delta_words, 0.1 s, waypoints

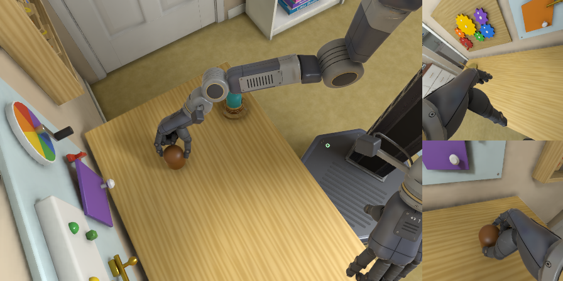R -160 838 344, -6 84 -54, -99 0 11, 35, tips 15 12 124, 15 80 126, 6 44 69, -10 40 61, -21 40 55. L 227 609 75, -7 100 2, 38 1 92, 96, tips 15 12 123, 21 -106 124, 4 -106 125, -13 -107 122, -28 -104 102. Camera 898, -6 91 41, 100 6 0

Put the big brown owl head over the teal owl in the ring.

R right 1 up 45 tipaway 0 close 15t501512499i501488499m500500497r500501497l501500499 L right 0 tipaway 0
